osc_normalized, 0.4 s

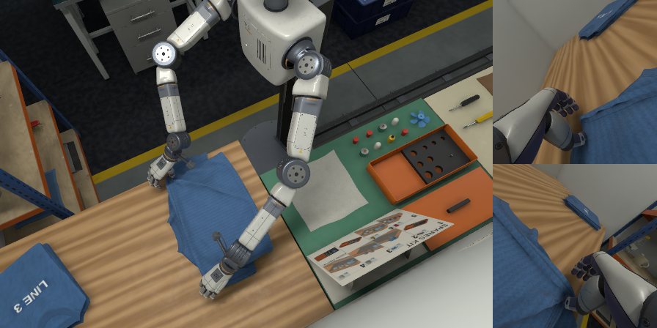R 653 50 834, 14 1 -99, 99 8 14, 45, tips 15 17 124, 21 76 125, 4 77 125, -13 77 121, -27 79 109. L 713 504 836, 14 1 -99, -99 -7 -14, 45, tips 15 -17 124, 21 -76 125, 4 -77 125, -12 -77 121, -27 -79 110. Base. Camera 655 737 2201, -22 -36 -91, -81 58 -4

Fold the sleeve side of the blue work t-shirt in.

[-0.007, -0.029, 0.208, 0.000, 0.000, 0.000, 0.00, 0.000, -0.015, 0.000, 0.000, 0.018, 0.000, 0.000, 0.019, 0.000, 0.000, 0.018, 0.000, 0.000, 0.020, 0.000, 0.005, 0.045, 0.198, 0.000, 0.000, 0.000, 0.00, 0.000, 0.014, -0.001, 0.000, -0.016, 0.000, 0.000, -0.019, 0.000, 0.000, -0.023, 0.000, 0.000, -0.020, 0.000, 0.000, 0.000, 0.000]
